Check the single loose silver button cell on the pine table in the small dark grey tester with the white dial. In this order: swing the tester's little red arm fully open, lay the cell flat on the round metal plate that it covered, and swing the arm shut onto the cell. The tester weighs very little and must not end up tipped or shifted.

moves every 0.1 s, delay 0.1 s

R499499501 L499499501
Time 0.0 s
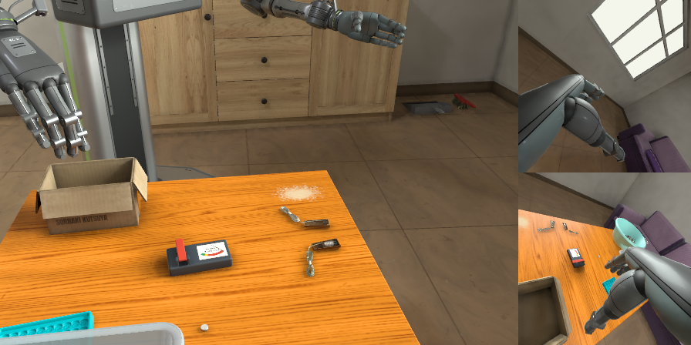C528 R420572424500600500579500438114t518487647i525624648m505625649r485625645l467623622e318487438 L590567594517506402402492483114t518513647i525376648m505376649r485375645l467377622e503562708

Rm500498500
Ri497500500m500477498r500488501l500497501
Ri495500500m500448482r500451492l502474508
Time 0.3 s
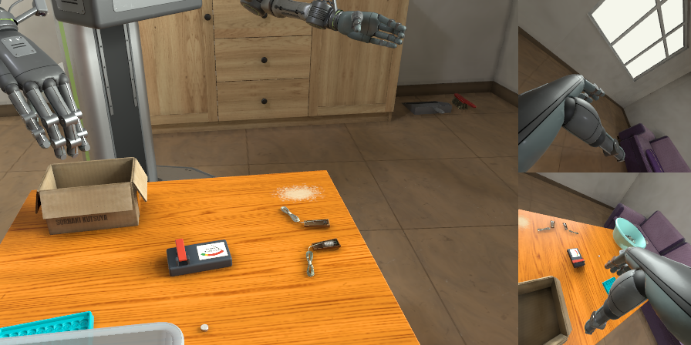C528 R420572424500600500579500438114t518487647i525624648m505623649r485625645l467623622e318487438 L590567594517507402402492483114t518513647i525376648m505376649r485375645l467377622e503562708

Ri494500499m502437454r502430465l507437495
Rm503455450r503442437l509429462
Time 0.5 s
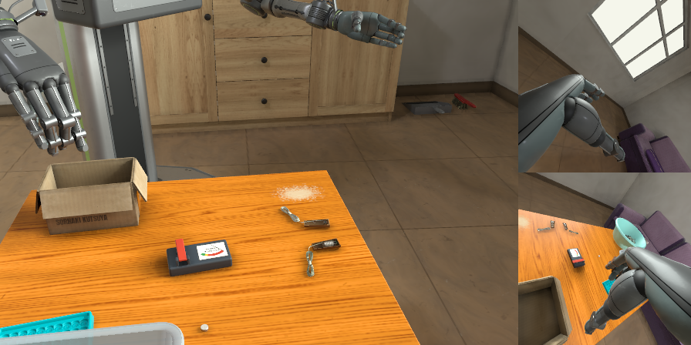C528 R420572424500600500579500438098t518487647i521623648m504583638r485589642l468605629e318487438 L590567594517507402402492483114t518513647i525376648m505376649r485375645l467377622e503562708

Ri498502499m502482465r503474449l506455446
Rl501488458
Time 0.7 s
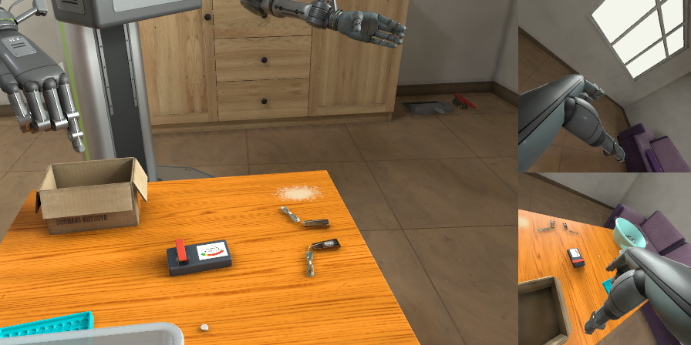C528 R420572424500600500579500438082t518487647i519620649m507554600r488548595l474548602e318487438 L590567594517507402402492483114t518513647i525376648m505376649r485375645l467377622e503562708

R499499500m500499493l500501484
Ri499500500m500500495r500501495l500502494
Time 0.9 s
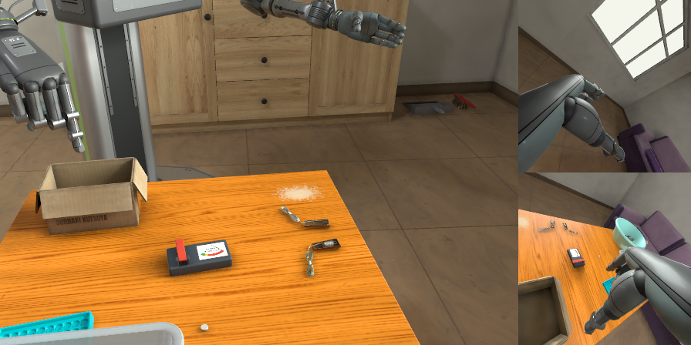C528 R420572424500600500579500438081t518487647i518621649m507552593r488547583l474545575e318487438 L590567594517507402402492483114t518513647i525376648m505376649r485375645l467377622e503562708

R499498500t500503501i500496500l501501496
R499496501t500507501i500493500
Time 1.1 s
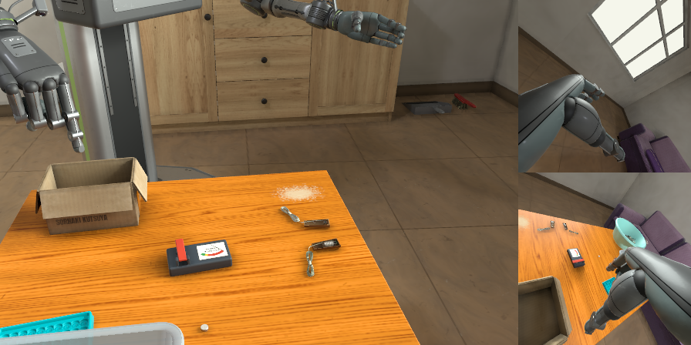C528 R420572424500600500579500438081t518487647i518620649m507552589r488548580l474546573e318487438 L590568594517507402402492483114t518513647i525376648m505376649r485375645l467377622e503562708

R499495501t500510501i500491500r500500499
Rt500511500i500491500
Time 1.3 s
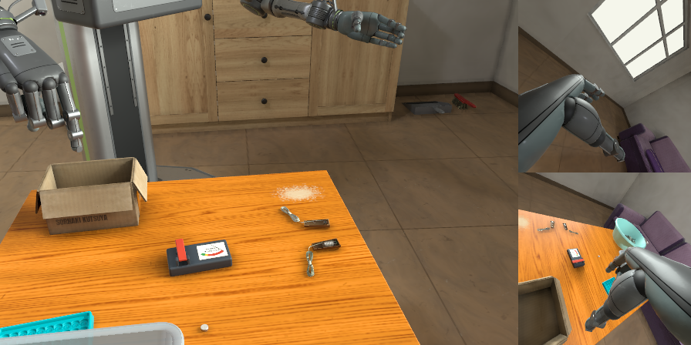C528 R420571424500600500579500438073t518493648i518614649m507552589r488548579l475546571e319486438 L590567594517507402402492483114t518513647i525376648m505376649r485375645l467377622e503562708

Rt500510500i500490500
Rt500510500i500489498
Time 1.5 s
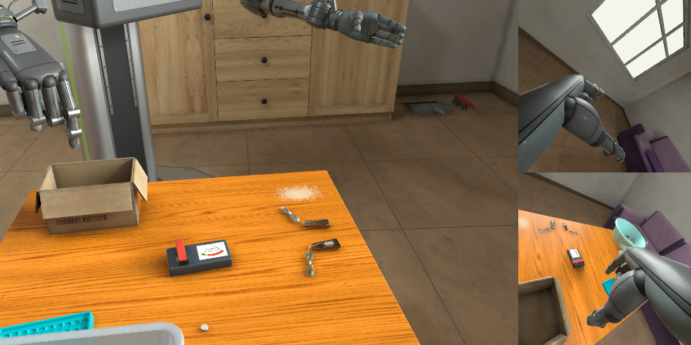C528 R420571424500600500579500438063t518500648i518608649m507552589r488548578l475546571e320482438 L590568594517507402402492483114t518513647i525376648m505376649r485375645l467377622e503562708

Rt500510500i500489492
Rt500510495i500490486
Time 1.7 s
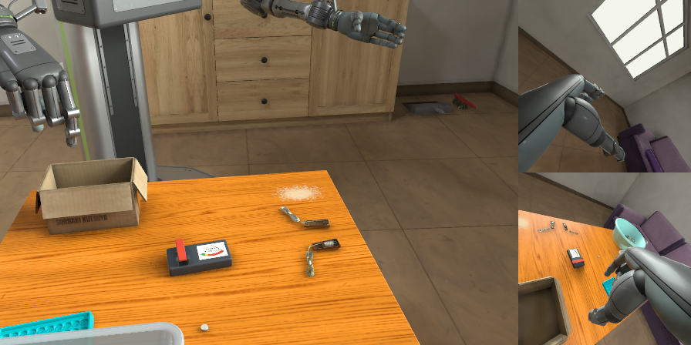C528 R420571424500600500579500438052t518506648i518600648m507552589r488548578l475546571e320482438 L590567594517507402402492483114t518513647i525376648m505376649r485375645l467377622e503562708

Rt500510488i501491483
Rt500509484i500497492
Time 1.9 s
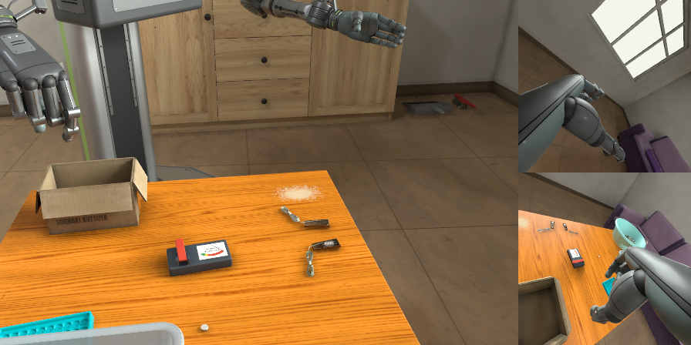C528 R420571424500600500579500438041t518513646i518592638m507552589r488548578l475546571e320482438 L590567594517507402402492483114t518513647i525376648m505376649r485375645l467377622e503562708

Rt500505489i501496495
Rt501505491
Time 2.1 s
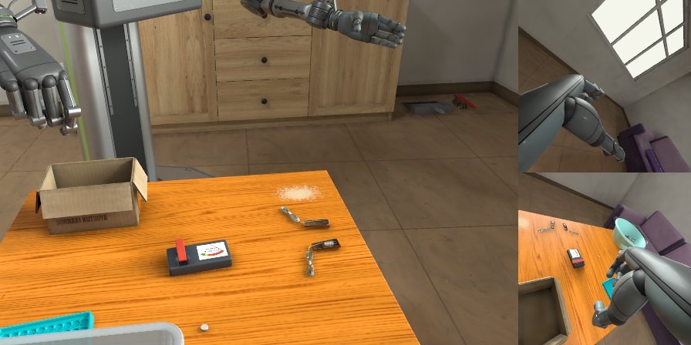C528 R420571424500600500579500438034t519519634i519590632m507552589r488548578l475546571e320482438 L590567594517507402402492483114t518513647i525376648m505376649r485375645l467377622e503562708

Rt500504498i500497499m500500499
Rt500500499i500501499
R499495500t500502498i500500499e500497500 L500496501e500497499
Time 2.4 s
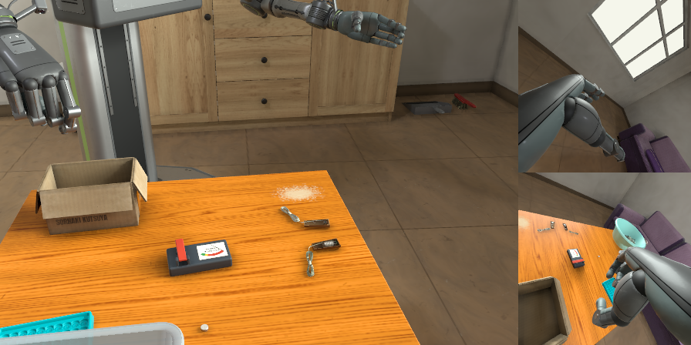C528 R420571424500600500579500438029t519523630i519587630m507552589r488548578l475546571e320482438 L590567594517507402402492483114t518513647i525376648m505376649r485375645l467377622e503562708

R499488500t500505500i501494498m500500499r500500499l500500499e500490500 L500489501e500490499
R499479500t500500498i500499500m500500501r500500501l500500501e501477500 L500479501e501481500
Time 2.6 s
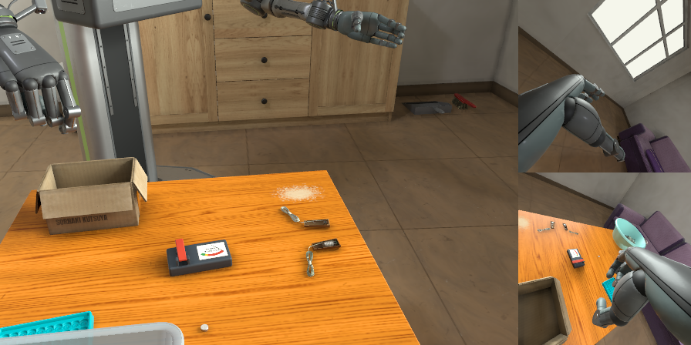C528 R420570424500600500579500438029t519523630i519588629m507552588r488548578l475546571e320482438 L590567594517507402402492483114t518513647i525376648m505376649r485375645l467377622e503562708

R499470501t500500499i500499500m500500501r500500501l500500501e513446499 L499470501e502472501
R498465501t501499499i500503501e520432499 L499465501e503467502
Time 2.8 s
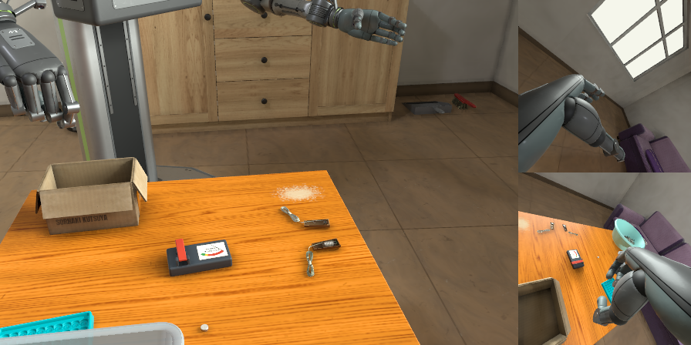C528 R420568424500600500579500438025t519526629i520584629m507552588r488548578l475546570e320479438 L591565594517507402402492483114t518513647i525376648m505376649r485375645l467377622e503559708

R499465501e516439499 L499466501e502467502
R499466501e510454500 L500467501e502468501
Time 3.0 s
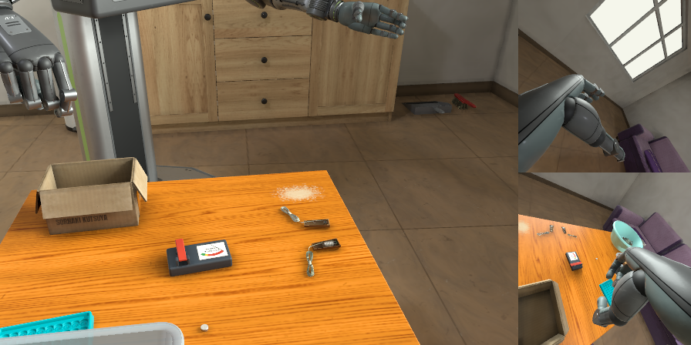C528 R420562424500600500579500438026t519525628i520585629m507552589r488548579l475546571e323468438 L590559594517507402402492483114t518513647i525376648m505376649r485375645l467377622e504554709

R498469501e501468500 L499469500e500471500
R497469500e500471500 L499469500e500471500
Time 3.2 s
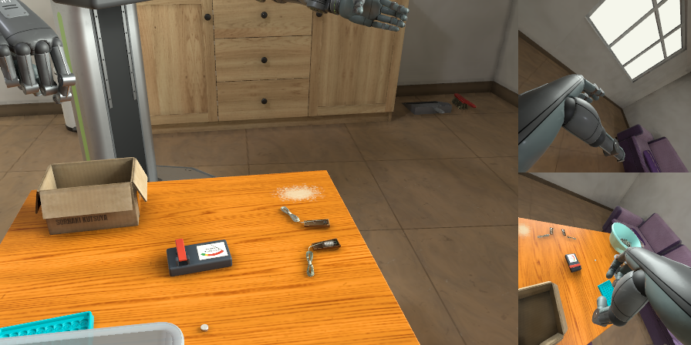C528 R420557424500600500579500438027t520525628i520587629m507552589r488548579l475546571e325460438 L591554594517507402402492483114t518513647i525376648m505376649r485375645l467377622e504548709

R498471501e495479500 L499471501e499473499
R498475501e482507501 L499475501e497477497
